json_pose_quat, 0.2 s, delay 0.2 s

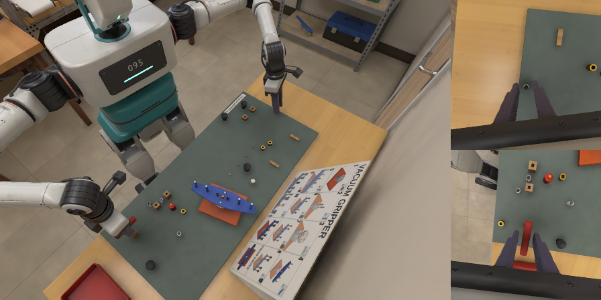R 428 -297 106, 0 0 -100, 98 19 0, 32. L 393 419 49, 19 9 -98, 42 -91 0, 30. Base. Camera 774 -196 863, -39 33 -86, 67 74 -2
{"right": {"position": [0.428, -0.297, 0.106], "rotation": [0.001, -0.636, -0.771, -0.001], "gripper": 0.032}, "left": {"position": [0.393, 0.419, 0.049], "rotation": [0.023, -0.971, -0.215, -0.104], "gripper": 0.030}, "base": [0.000, 0.000, 0.000]}

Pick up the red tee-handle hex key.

{"right": {"position": [0.428, -0.297, 0.108], "gripper": 0.000}}
